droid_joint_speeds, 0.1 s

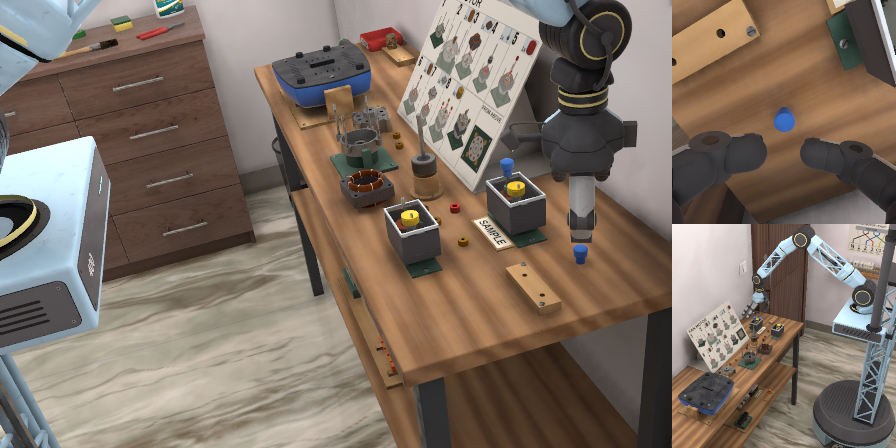R joints -3 50 -3 92 4 38 -62, 791 11 64, 0 0 -100, 50 87 0, 23, tips 0 -24 158, 30 124 157, 0 22 160, -30 125 157. Torso joints 566. Camera 345 -730 615, 12 85 -51, 96 -24 -16

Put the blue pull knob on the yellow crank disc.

[0.00, 0.08, 0.01, -0.02, 0.00, -0.06, 0.00, 0.85, 0.000, 0.000, 0.000, 0.000, 0.000, 0.000, 0.000, 0.000, 0.000, 0.000, 0.000, 0.000, -0.002]
